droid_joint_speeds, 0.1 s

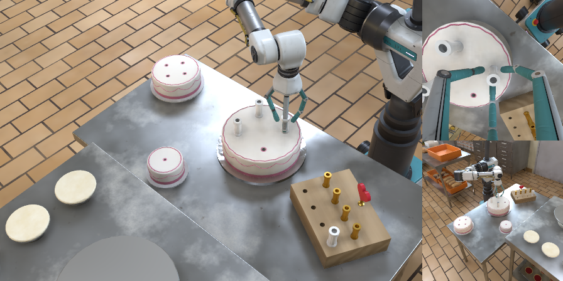R joints 129 47 -106 118 -73 85 143, 452 -123 126, 0 0 -100, -26 96 0, 41, tips 0 -27 199, 24 13 199, -23 13 200. Torso joints 185. Base. Camera 1246 674 1292, -37 -56 -74, -80 60 -6

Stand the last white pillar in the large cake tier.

[0.11, 0.00, 0.09, -0.05, 0.14, 0.13, -0.04, 0.77, 0.000, 0.000, 0.000, 0.000, 0.000, 0.000, 0.000, 0.000, 0.000, 0.000, 0.000, 0.000, 0.00]
